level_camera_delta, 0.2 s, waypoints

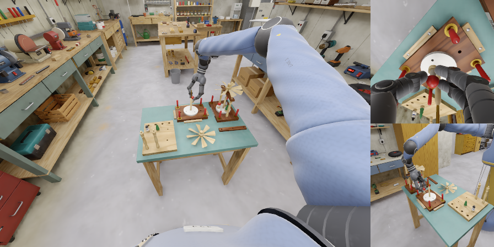R 63 569 845, -26 93 -26, 79 5 -62, 15, tips 0 -20 176, 15 14 176, -15 21 178. Base. Camera 697, 0 72 70, 100 0 0

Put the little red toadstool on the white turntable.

R491520495501494500485t500505498i500500500m500490497
